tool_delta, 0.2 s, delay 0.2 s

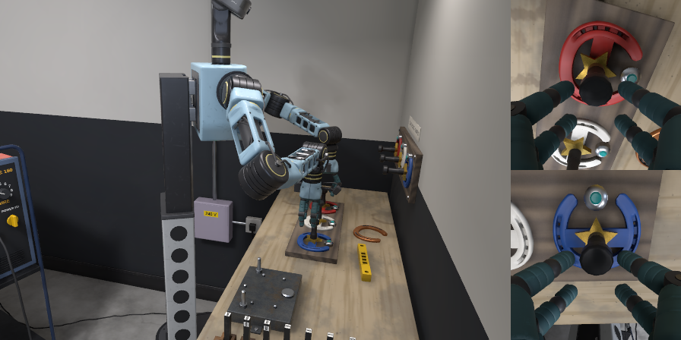R 185 511 1090, 0 100 0, -27 0 -96, 38, tips 19 -27 131, 19 27 131, -19 27 131, -19 -27 131. L 283 511 1354, 0 100 0, 100 0 -4, 39, tips 19 28 131, 19 -27 131, -19 -27 131, -19 27 131. Base. Camera 609, 1 30 95, 100 -3 0

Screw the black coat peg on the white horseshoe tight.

R501497459500500489489t500506500i500495500m500495500r500505500 L516493467497501489499t500500500i500500500m500500500r500500500 B500500500
